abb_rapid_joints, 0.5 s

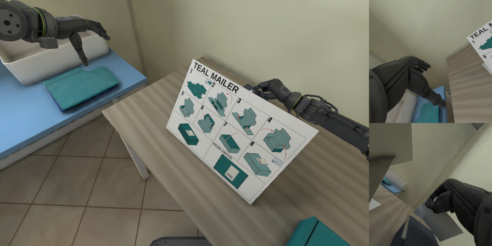R joints 55 55 -76 65 16 42 55, 636 -274 949, 55 59 -59, 40 43 81, 0, tips 14 39 102, 14 47 105, 5 37 54, -8 34 48, -18 34 44. L joints 124 64 -119 102 97 -32 8, 594 250 1142, 30 -17 -94, -82 47 -34, 81, tips 13 11 103, 18 -88 105, 4 -89 105, -11 -90 102, -23 -88 86. Torso joints 737. Base. Head 0 52. Camera 129 0 1400, 61 0 -79, 0 -100 0
T_ROB_R: MoveAbsJ [55.1,55.2,-76.1,65.3,16.0,42.5,55.2], vmax, fine, tool0;
T_ROB_R: g_MoveTo 0.0;
T_ROB_R: Set_thumb [13.5,39.4,102.1];
T_ROB_R: Set_index [13.5,46.6,104.5];
T_ROB_R: Set_middle [5.2,37.2,53.9];
T_ROB_R: Set_ring [-8.4,34.3,48.3];
T_ROB_R: Set_little [-17.8,33.8,43.7];
T_ROB_L: MoveAbsJ [124.1,64.0,-119.1,101.9,97.4,-32.4,8.1], vmax, fine, tool0;
T_ROB_L: g_MoveTo 80.6;
T_ROB_L: Set_thumb [12.6,11.0,103.1];
T_ROB_L: Set_index [17.9,-88.0,104.6];
T_ROB_L: Set_middle [3.7,-89.2,104.9];
T_ROB_L: Set_ring [-10.7,-89.9,102.3];
T_ROB_L: Set_little [-23.4,-87.7,85.9];
Set_torso [737.0];
Set_base [0.0,0.0,0.0];
Set_head [0.0,51.9];

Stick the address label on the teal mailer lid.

T_ROB_R: MoveAbsJ [62.3,58.1,-77.9,67.6,12.5,40.8,63.2], vmax, fine, tool0;
T_ROB_R: Set_thumb [15.3,52.4,95.6];
T_ROB_R: Set_index [17.5,30.1,97.0];
T_ROB_R: Set_middle [5.3,38.1,52.6];
T_ROB_R: Set_ring [-8.8,34.6,47.8];
T_ROB_R: Set_little [-17.9,35.0,42.7];
T_ROB_L: Set_thumb [13.3,10.4,103.3];
T_ROB_L: Set_index [18.1,-89.1,104.0];
T_ROB_L: Set_middle [3.6,-89.3,104.9];
T_ROB_L: Set_ring [-10.6,-89.7,102.0];
T_ROB_L: Set_little [-23.0,-87.8,85.9];
Set_base [0.0,0.1,0.0];
